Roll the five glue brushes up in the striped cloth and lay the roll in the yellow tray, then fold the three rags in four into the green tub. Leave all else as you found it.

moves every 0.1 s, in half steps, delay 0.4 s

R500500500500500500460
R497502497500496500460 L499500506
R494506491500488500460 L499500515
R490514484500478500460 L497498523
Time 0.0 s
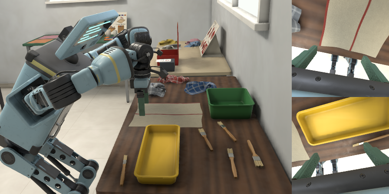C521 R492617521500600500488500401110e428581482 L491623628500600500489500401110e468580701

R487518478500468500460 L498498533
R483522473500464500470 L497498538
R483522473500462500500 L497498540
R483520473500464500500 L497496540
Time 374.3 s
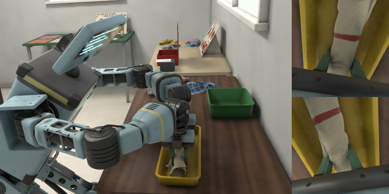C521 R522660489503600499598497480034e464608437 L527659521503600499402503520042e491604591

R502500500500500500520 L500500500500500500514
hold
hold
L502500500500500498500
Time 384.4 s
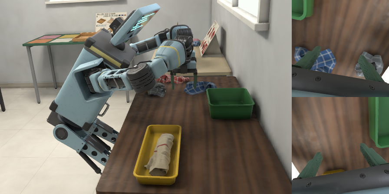C521 R539626601500600500599500489094e491592545 L546626658500600500401500511094e529587732

B504520500
B504518500
B503515500
B503513500
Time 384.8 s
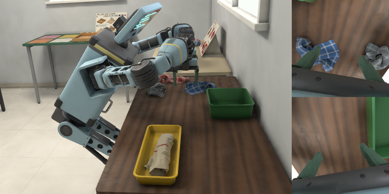C521 R543626613500600500599500489094e494592557 L549626670500600500401500511094e532587744

B502511500
B502508500
B501506500
B501504500
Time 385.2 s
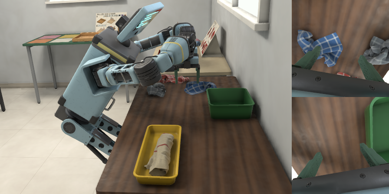C521 R545626620500600500599500489094e497592564 L552626677500600500401500511094e535587751

hold
hold
hold
R503504512500508500492 L502502510500494500492
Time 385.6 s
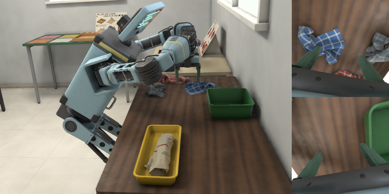C521 R547626624500600500599500489094e498592568 L553626681500600500401500511094e536587755

R507506529500516500500 L507506521500486500500
R513510546500526500492 L512512532500476500492
R515514556500534500500 L516514539500470500492
R514516560500536500492 L516514543500468500500
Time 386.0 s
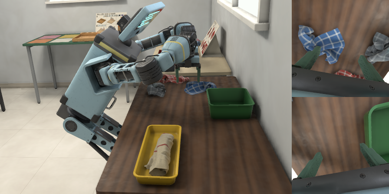C521 R547626624500600500599500489094e498592568 L553626681500600500401500511094e536587755

R515514562500536500500 L517516545500466500492
R517514562500536500492e531492542 L516516543500466500500
R517514562500536500500e529490545 L516514543500468500492
R515514562500536500492e530492548 L514514544500468500500
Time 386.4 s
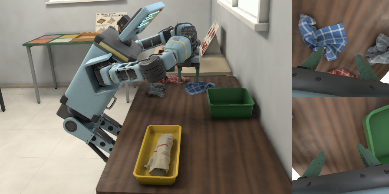C521 R549628633500600500596500471079e503592574 L555628687500600500400500495079e536589761

R515514562502538500500e528496547 L514516544500468500492
R517516562502538500495 L516516543500468500500e492502535
R517514562500536500500 L516516543500468500495
R515514562500536500500 L516512543500468500500
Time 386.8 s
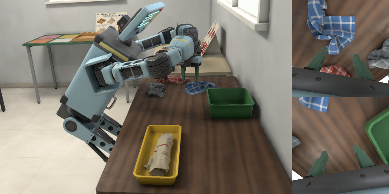C521 R552631646500600499585500447063e511590584 L559631697500600500405500470063e535591770

R514514558500534500500 L514514542502468500500
R513512548500528500500 L512512534502474500500
R510508535502520500500 L510508524500482500500
R504504518502512500500 L505504513
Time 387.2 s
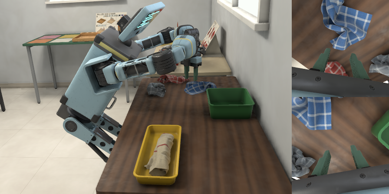C521 R556634660500600500566500425050e516590595 L562634707500600500415500448050e534592778

hold
R500500500
hold
R500500500500498500492 L500500498500500500492
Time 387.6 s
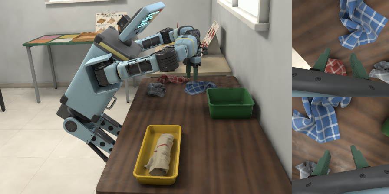C521 R558637671500600500549500413050e520590604 L565637714500600500427500432050e532593783

R500504500 L501504498500506500500
R499508502500500500492 L501508498500514500500
R499514504500498500492 L503514495500524500492
R499518506 L503518495500532500500
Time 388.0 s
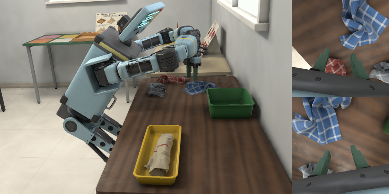C521 R558637671500600500547500412050e520590605 L565637715500600500427500432050e532594784

R499520506500498500500 L503520495500534500500e503506495
R499520506500498500500 L505520495500534500500
R499520506 L504518493500534498500
R499520506500498500500e501500504 L503520493500534500500
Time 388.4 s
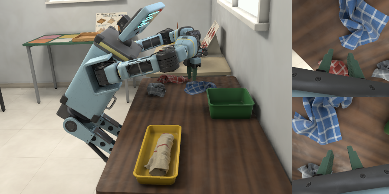C521 R558639672500600500548500412034e521591605 L565639714500600500421500439034e532595783

R499520506500498500497 L503520493500534500500
R499518506500498498500 L503520495500534500500
R499518506500496500500 L503518495500534500500
R499518506 L503518495502534500500
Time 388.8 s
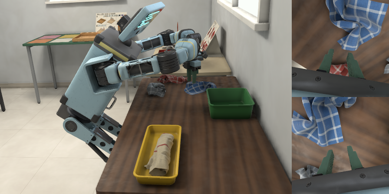C521 R558643673500600500549500413034e521594606 L566643713500600500408500461034e533597782

R501518504500498500500 L503518495502534500500e503504493
R501522504 L501520498500532500500
R499536504 L501534498500520500500
R499554504 L501552498
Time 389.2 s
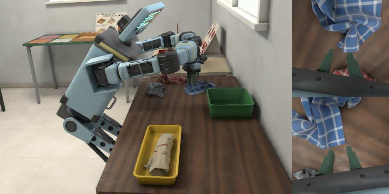C521 R558647674500600500551500414031e522594606 L567647711500600500401500486034e534600781

R500550502 L503548497
R500536500 L501534498
R500516500 L500516500
R500506500 L498506500
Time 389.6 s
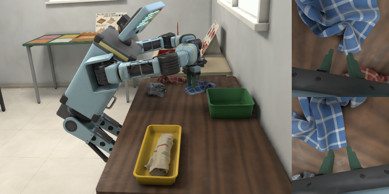C521 R558653675500600500552500415031e522597607 L567652711500600500400500508034e534602781

hold
hold
hold
hold
